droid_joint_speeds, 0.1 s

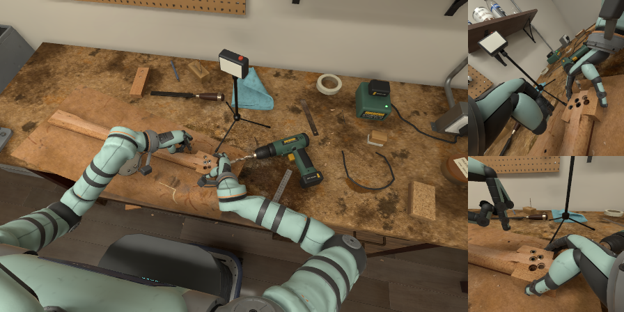R joints 36 45 -66 119 16 -62 139, 423 -40 27, 17 69 -71, 97 -23 1, 67, tips 12 -2 105, 18 78 106, 4 78 106. L joints 23 19 -24 116 60 -79 22, 442 28 93, 16 -30 -94, -67 67 -33, 0, tips 18 -37 68, 15 -40 105, 5 -37 62. Torso joints 334. Base. Camera 119 -211 750, 44 13 -89, 20 -98 -4

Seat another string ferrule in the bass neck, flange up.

[0.00, 0.00, 0.00, 0.00, 0.00, 0.00, 0.00, 0.36, 0.000, 0.000, 0.000, 0.000, 0.000, 0.000, 0.000, 0.000, 0.000, 0.00, 0.00, 0.00, 0.00, 0.00, 0.00, 0.00, 1.00, -0.010, -0.009, 0.070, -0.010, -0.064, 0.017, 0.000, 0.000, 0.000, 0.000, 0.000, 0.000, 0.00]
